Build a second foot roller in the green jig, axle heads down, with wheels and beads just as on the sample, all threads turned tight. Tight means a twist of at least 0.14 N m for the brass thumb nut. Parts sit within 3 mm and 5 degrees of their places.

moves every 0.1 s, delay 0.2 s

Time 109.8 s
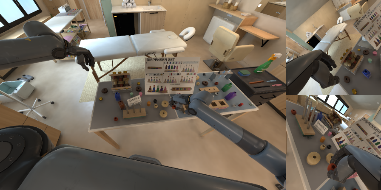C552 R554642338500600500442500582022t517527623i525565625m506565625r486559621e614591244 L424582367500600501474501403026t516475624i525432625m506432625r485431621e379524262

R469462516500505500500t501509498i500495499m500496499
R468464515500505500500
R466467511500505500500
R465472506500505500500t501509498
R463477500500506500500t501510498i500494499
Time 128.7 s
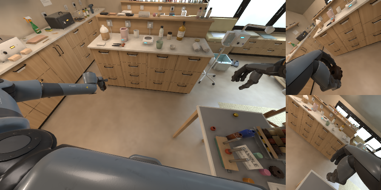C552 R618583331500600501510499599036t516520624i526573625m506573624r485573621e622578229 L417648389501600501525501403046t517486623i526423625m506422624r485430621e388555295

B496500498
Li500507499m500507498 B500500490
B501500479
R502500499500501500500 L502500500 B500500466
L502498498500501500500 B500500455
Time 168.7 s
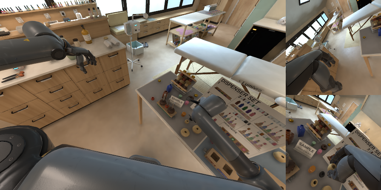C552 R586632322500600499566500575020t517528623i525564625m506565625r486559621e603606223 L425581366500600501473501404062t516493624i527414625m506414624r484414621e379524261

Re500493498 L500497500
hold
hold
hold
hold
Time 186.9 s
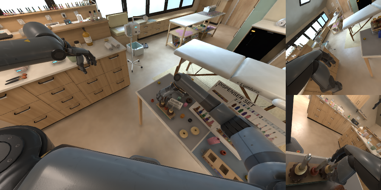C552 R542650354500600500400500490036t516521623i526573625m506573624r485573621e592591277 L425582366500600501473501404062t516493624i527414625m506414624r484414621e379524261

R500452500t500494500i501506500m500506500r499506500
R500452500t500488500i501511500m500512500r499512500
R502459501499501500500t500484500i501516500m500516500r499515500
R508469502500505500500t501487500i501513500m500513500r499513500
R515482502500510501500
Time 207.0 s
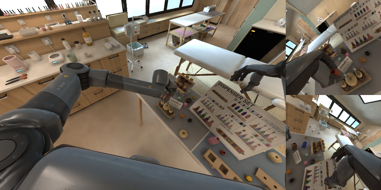C552 R617584329499600500511500599062t517507624i527585625m506586625r484586621e615591235 L545628349501600499420500440021t517473623i525436625m506435624r486441620e436564322

hold
hold
hold
hold
hold
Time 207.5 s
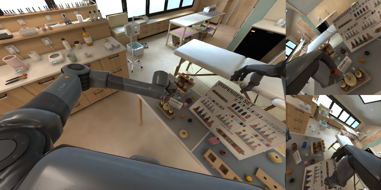C552 R617584329499600500511500599062t517507624i527585625m506586625r484586621e615591235 L545628349501600499420500440021t517473623i525436625m506435624r486441620e436564322

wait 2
L502504497
L504508495
L505512493e505504500
L505513493e505507499
L503512495e503509498
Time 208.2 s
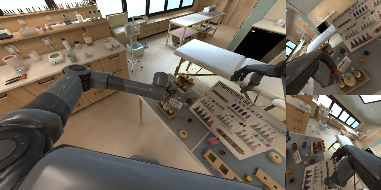C552 R617584329499600500511500599062t517507624i527585625m506586625r484586621e615591235 L546630347501600499420500440021t517473623i525436625m506435624r486441620e438565322

L500510498e502505499
L500509500
L500510500
L500516499
L500522499
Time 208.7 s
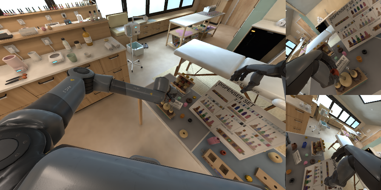C552 R617583329499600500511500599062t517507624i527585625m506586625r484586621e615591235 L548636346501600499420500440021t517473623i525436625m506435624r486441620e439569321

L500527500
L499529500
L499524500
L500516499
L500507500
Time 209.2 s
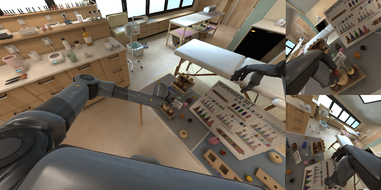C552 R617583329499600500511500599062t517507624i527585625m506586625r484586621e615591235 L547649346501600498420500440021t517473623i525436625m506435624r486441620e441577318

hold
hold
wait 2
Lt501495499i500503499m500502499
Lt500499500i500501500m500501500
Lt500501500i500499500m500499500r500499500
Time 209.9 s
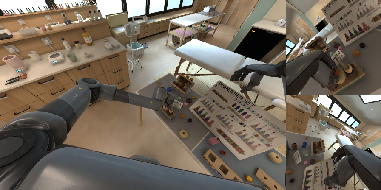C552 R617583329499600500511500599062t517507624i527585625m506586625r484586621e615591235 L548652346501600499420500440021t517473623i525436625m506435624r486441620e441578318

Lt500502500i500498500m500498500r500498500
Lt500502500i500498500m500497500r500497500
Lt500503500i500497500m500497500r500496500
Lt500505500i501493500m500494500r499490500
Lt500504500r499489500
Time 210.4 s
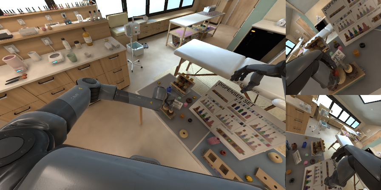C552 R617583329499600500511500599062t517507624i527585625m506586625r484586621e615591235 L548652346501600499420500440026t517475624i525434625m506432625r486439620e441578318

hold
Lm500499500r500495500
hold
hold
L500497499
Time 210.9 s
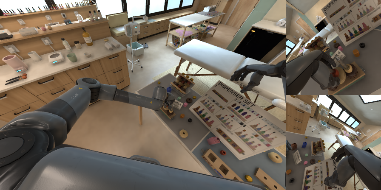C552 R617583329499600500511500599062t517507624i527585625m506586625r484586621e615591235 L548652346501600499420500440036t517480624i526427625m506427625r485427620e441578318

L500491500
L500479500e495486505
L499467500e494478508
L500460499499500500500t500505500i500495500m500495500r500495500e494476508
L502458496499501500500t500510500i501490500m500490500r499490500e496476507
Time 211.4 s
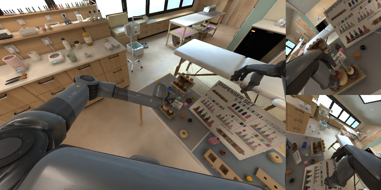C552 R617583329499600500511500599062t517507624i527585625m506586625r484586621e615591235 L547643346501600499420501440036t517480624i526427625m506427625r485427621e440573320

L508468485500503500500t500515500i501485500m500485500r499485500e502483505
L517486468500505500500t500514500i501487500m500487500r499487500
L523500458500507500500m500491500
L524507456500508501500
L523513457500508500500
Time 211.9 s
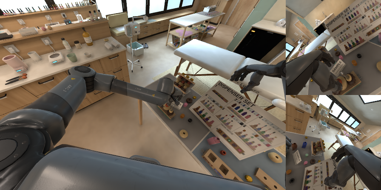C552 R617583329499600500511500599062t517507624i527585625m506586625r484586621e615591235 L555631331502600499415501447070t517497624i527410625m506410625r484410621e442568322

L521521461500507500500e522515495
L520528463500507500500e523518493
L519533466500506500500e522523489
L517537467500506499500e521525486
L517538467501506499500e521524485
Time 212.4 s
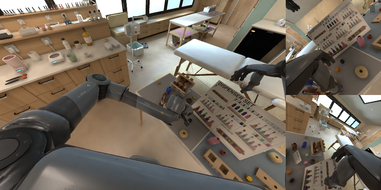C552 R617583329499600500511500599062t517507624i527585625m506586625r484586621e615591235 L565644312500600499410500457072t517498624i528410625m506409625r483409621e455577318

L514535474501505500500
L508530485
L502521494
L499510498
hold
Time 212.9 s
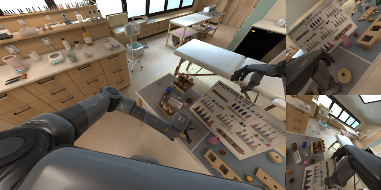C552 R617583329499600500511500599062t517507624i527585625m506586625r484586621e615591235 L571661301500600499407500463072t517498624i528410625m506409625r483409621e463587311

hold
hold
hold
hold
hold
L502506497
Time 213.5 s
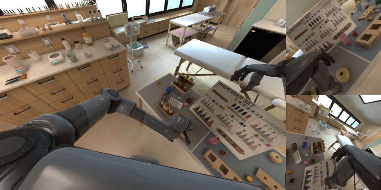C552 R617583329499600500511500599062t517507624i527585625m506586625r484586621e615591235 L571661301501600499407500463072t517498624i528410625m506409625r483409621e463588311

L504513494
L504519494
L503522495
L502519497
L500512499
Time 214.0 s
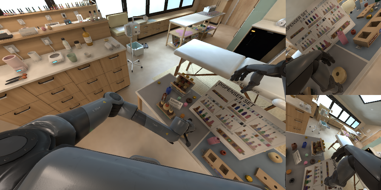C552 R617583329499600500511500599062t517507624i527585625m506586625r484586621e615591235 L573669299500600499407500463072t517498624i528410625m506409625r483409621e465593307

L499505500
hold
hold
Lt500498500i500501500m500503500r500504500
Lt500492500i499507500m500508500r501509500
L500500500t500489500i499511500m500512500r501513500
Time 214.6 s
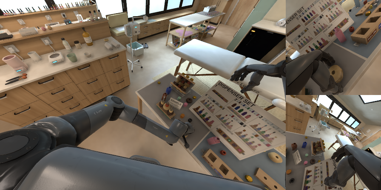C552 R617583329499600500511500599062t517507624i527585625m506586625r484586621e615591235 L573672298500600499407500463071t517498624i528410625m506409625r484410621e466594305

Lt500489500i499511500m500512500r501512500
Lt500490500i499511500m500511500r500505500
Lt500491500i500505500m500505500r500505500
Lt500501500i500501500m500501500r500504500
Lt501496499i500502499m500501499r500504500
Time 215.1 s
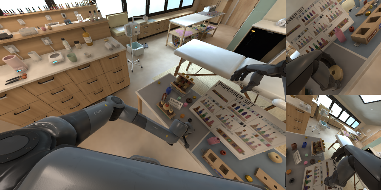C552 R617583329499600500511500599062t517507624i527585625m506586625r484586621e615591235 L573672298501600499407500463048t516487624i526423625m506423625r485424621e466594305

Lt501491499i500505499m500503499
Lt501487499i499507499m500504499
Lt501488499
Lt501486498i499509499m500507499r500503500
hold
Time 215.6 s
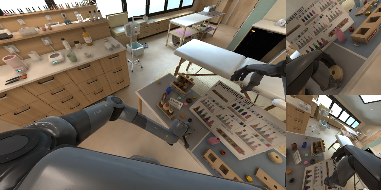C552 R617583329499600500511500599062t517507624i527585625m506586625r484586621e615591235 L573673298500600499407500463047t517486624i526423625m506422625r485428621e466594305

hold
hold
L500491500
L500480501e497488510
L497469505e494481516
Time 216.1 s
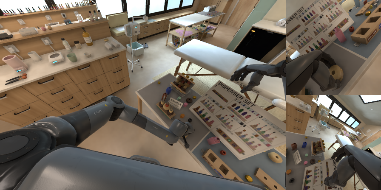C552 R617583329499600500511500599062t517507624i527585625m506586625r484586621e615591235 L573670298501600499407500463046t517486623i526424625m506423625r485430621e465594305

L493461511499498500500e489478518
L490457519499496500500e485476519
L487456525500495500500
L485456528500495500500
L485457529500495500500
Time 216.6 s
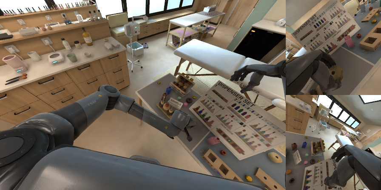C552 R617583329499600500511500599062t517507624i527585625m506586625r484586621e615591235 L568648308502600499409501458046t517486623i526424625m506423625r485430621e459582315

L485459530500495501500e482473513
L483463532500494501500e483471512
L481468536500493500500e480475509
L480474539500493500500e480480506
L478479543500493501500e481483504
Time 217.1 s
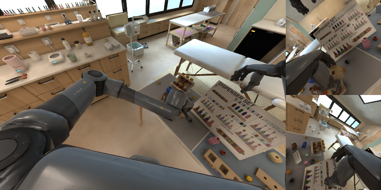C552 R617583329499600500511500599062t517507624i527585625m506586625r484586621e615591235 L559628326502600499415501448046t517486623i526424625m506423625r485430621e448568322

L478485541500492501500
L485499528
L493511513500497500500
L497511504
L500504501
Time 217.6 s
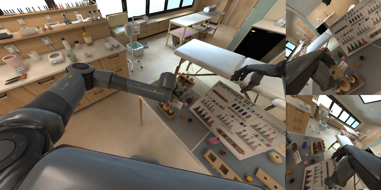C552 R618583329499600500511500599062t517507624i527585625m506586625r484586621e616591235 L551625341501600499420500440046t517486623i526424625m506423625r485430621e441565322

hold
hold
hold
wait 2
L502503497
L504507494
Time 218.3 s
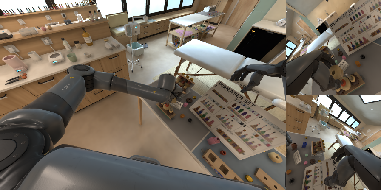C552 R617583329499600500511500599062t517507624i527585625m506586625r484586621e615591235 L551626341501600499420500440046t517486623i526424625m506423625r485430621e440565322

L507512491
L508515489
L505514492
L502512496
L500510499
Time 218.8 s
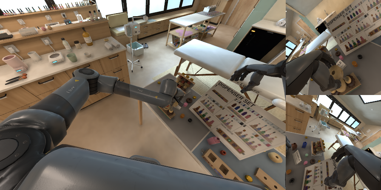C552 R617583329499600500511500599062t517507624i527585625m506586625r484586621e615591235 L554633337501600499420500440046t517486623i526424625m506423625r485430621e444570321

L500510500
L500514500
L500520500e502508497
L500527500e503512495
L500531500e504516493
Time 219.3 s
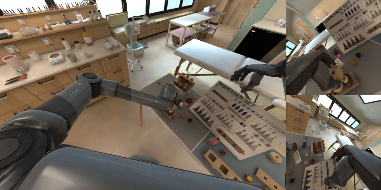C552 R617583329499600500511500599062t517507624i527585625m506586625r484586621e615591235 L554640337501600499420500440046t517486623i526424625m506423625r485430621e445574320

L500526499e503514494
L499517499500500499500e502509496
L499508499e500505498
hold
L500500500
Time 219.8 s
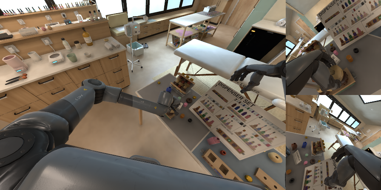C552 R617583329499600500511500599062t517507624i527585625m506586625r484586621e615591235 L554652337502600499420501440046t517486623i526424625m506423625r485430621e446580317

hold
Lt500490499i500506499m500505499
Lt500497500i500502500m500502500
Lt500501500i500499500m500499500
Lt500501500i500498500m500498500r500498500
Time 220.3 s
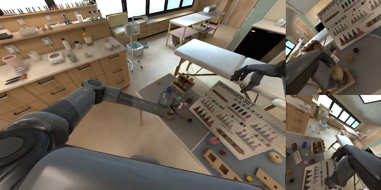C552 R617583329499600500511500599062t517507624i527585625m506586625r484586621e615591235 L554652337502600499420501440047t516487623i526424625m506423625r485430621e446580317

Lt500501500i500498500m500498500r500497500
Lt500502500i500498500m500497500r500496500
Lt500505500i501494500m500494500r499493500
Lt501506500i501493500m500493500r499486500
Lt501503500
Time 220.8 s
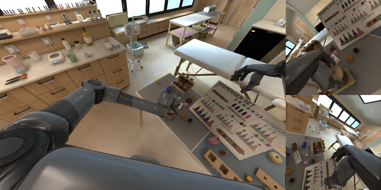C552 R617583329499600500511500599062t517507624i527585625m506586625r484586621e615591235 L554652337502600499420501440054t516490624i527420625m506419625r485426621e446580317

hold
R501500500t500498500i500503500m500503500r500503500 L500499500
R507501498500501500500t500495500i501505500m500505500r500505500 L500493500
R516503496 L500485500
R530506494500503500500r500503500 L500473500
